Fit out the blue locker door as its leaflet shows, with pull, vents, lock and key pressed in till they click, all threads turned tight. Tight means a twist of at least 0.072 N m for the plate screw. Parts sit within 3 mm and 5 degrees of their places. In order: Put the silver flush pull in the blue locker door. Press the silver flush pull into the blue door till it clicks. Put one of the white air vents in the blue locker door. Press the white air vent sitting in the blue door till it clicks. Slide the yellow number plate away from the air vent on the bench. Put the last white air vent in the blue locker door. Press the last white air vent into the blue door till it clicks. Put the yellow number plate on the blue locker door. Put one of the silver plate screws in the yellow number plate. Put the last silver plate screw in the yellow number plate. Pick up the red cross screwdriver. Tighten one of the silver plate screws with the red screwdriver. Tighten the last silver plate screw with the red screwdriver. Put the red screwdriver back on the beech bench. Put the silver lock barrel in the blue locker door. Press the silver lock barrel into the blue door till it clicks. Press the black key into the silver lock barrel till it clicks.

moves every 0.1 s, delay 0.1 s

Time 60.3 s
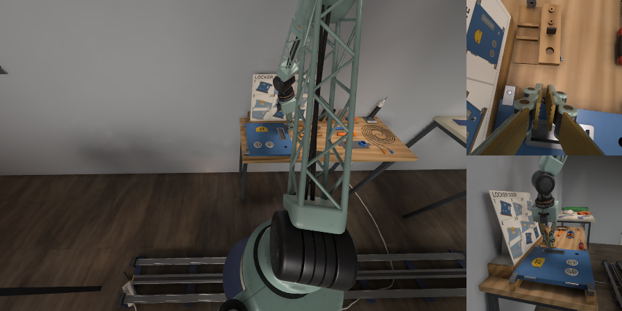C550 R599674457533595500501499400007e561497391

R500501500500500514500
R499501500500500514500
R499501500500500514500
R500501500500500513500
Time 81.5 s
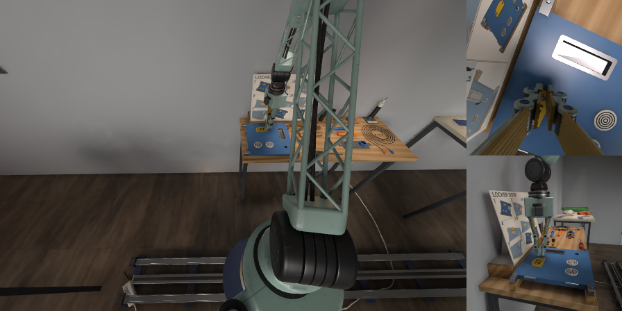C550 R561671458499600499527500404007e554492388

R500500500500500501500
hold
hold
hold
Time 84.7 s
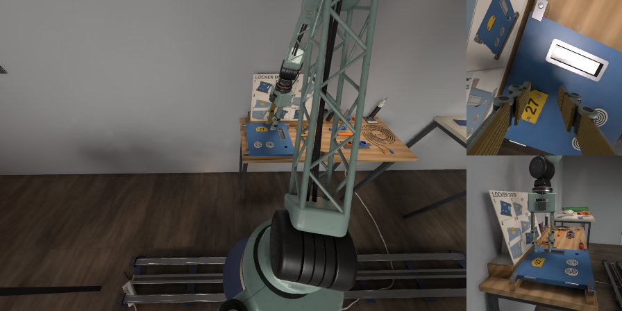C550 R568666454493600498525500403054e563488383

R543500473500505499500
R542499473500505498500
R543500473499504498500
R543501473499504498500
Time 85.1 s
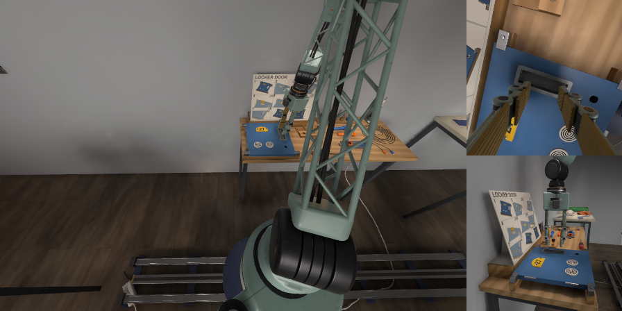C550 R589666441493600500517501402054e575485377

R543500473499504497500
R542499472499504497500
R542500473499504497500
R543501473499505497500
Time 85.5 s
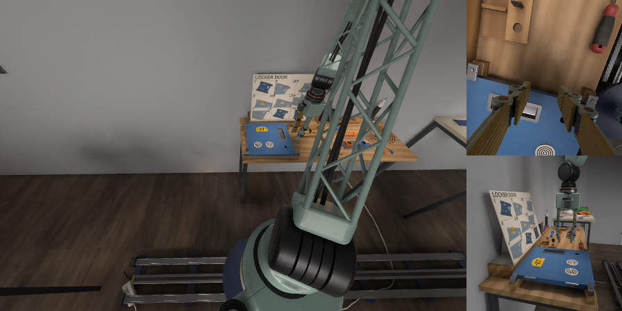C550 R608666429495600501511501401054e586482370

R543501474499505497500
R543500473499504497500
R542500473498504497500
R540501474499504497500
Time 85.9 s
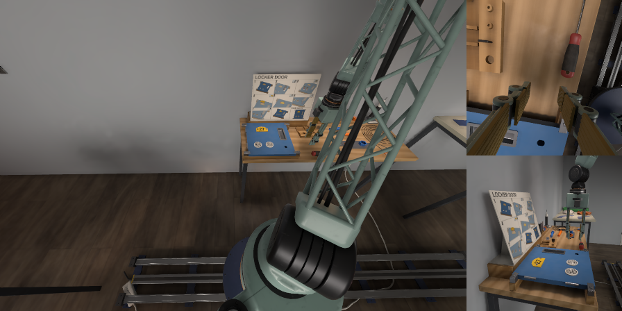C550 R626666417498600501504501400054e597481363

R537504477499503498500
R525511484499502498500
R513516493
R504512498499501498500
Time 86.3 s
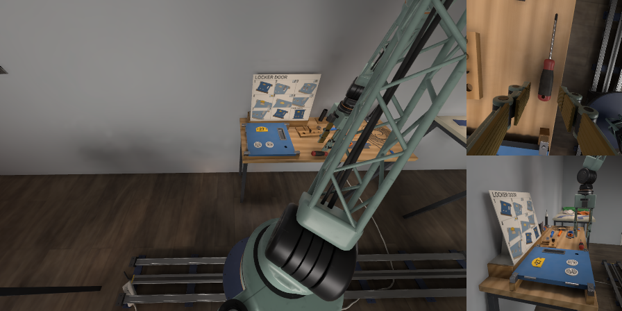C550 R637669410498600501501501400054e605483361

hold
hold
R500500501
R500502500
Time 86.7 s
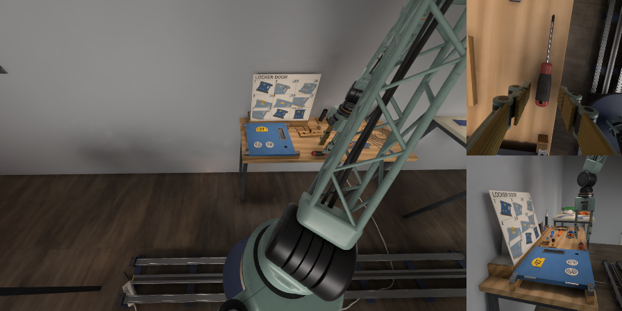C550 R638671409500600500500500400054e605484361

R500510500
R500518500
R500522500
R500522500
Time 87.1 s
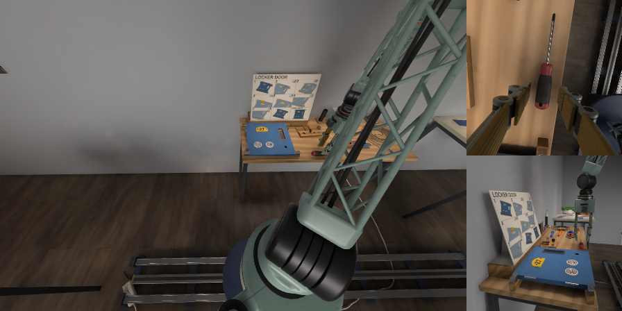C550 R638677409500600500500500400054e608488365

R500519501
R500517500
R500512500
R500509500
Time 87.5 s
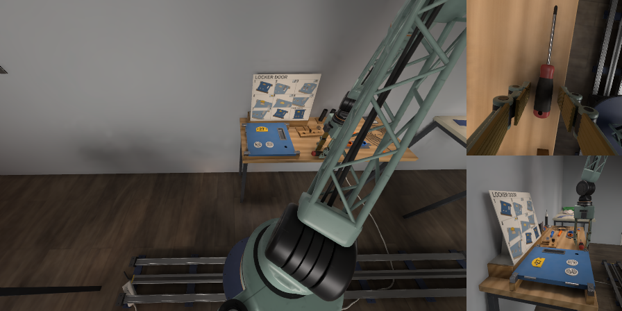C550 R638685410500600500500500400054e610494369

hold
hold
hold
R500500500500500500476
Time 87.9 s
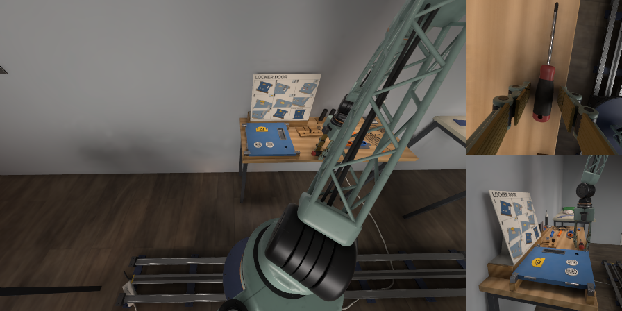C550 R638686410500600500500500400054e611494369

hold
hold
hold
hold
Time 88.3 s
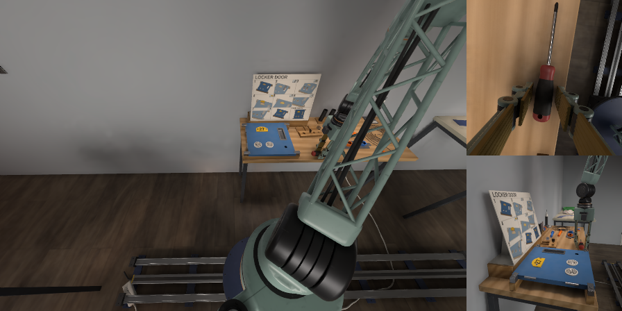C550 R638686410500600500500500400032e611494369

hold
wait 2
R500491500
R500481500
R500471499
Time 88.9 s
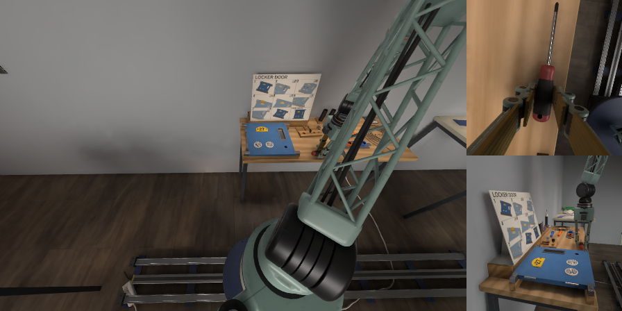C551 R638684410500600500500500400032e609492367

R500468500499499500500
R499469502499496501500
R499475505500492502500
R498484509499484504500
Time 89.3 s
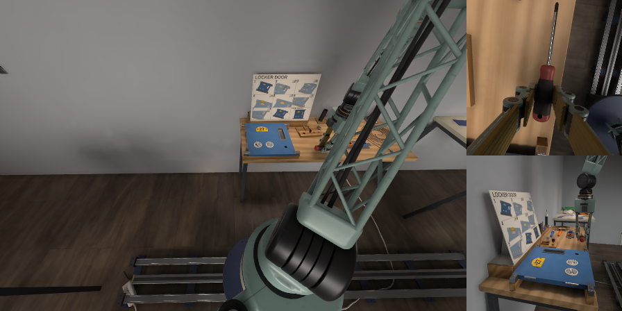C550 R638670410499600500506500400032e605483361

R497490512498476506500
R495494515498473506500
R495493515498472506500
R495492515497471506500
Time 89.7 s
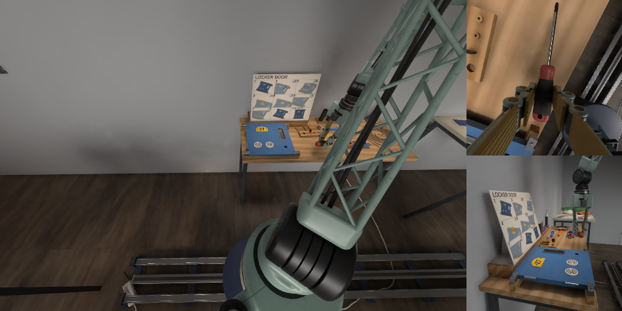C550 R636666415492600496539499408032e605486363

R496494515496471506500
R495494515496471506500
R495493515496472505500
R495493515495472504500
